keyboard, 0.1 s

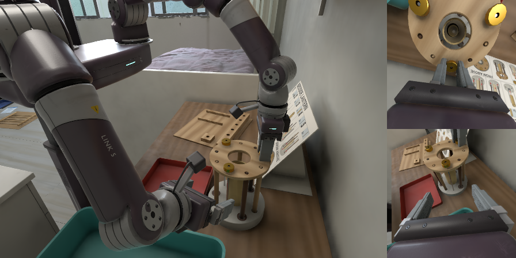R 15 372 333, 47 57 68, 82 1 -57, 94. L 179 374 481, -1 100 1, 14 -1 99, 27. Base. Camera 598, -2 52 86, 100 4 0

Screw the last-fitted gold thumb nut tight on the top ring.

L> e11 x27
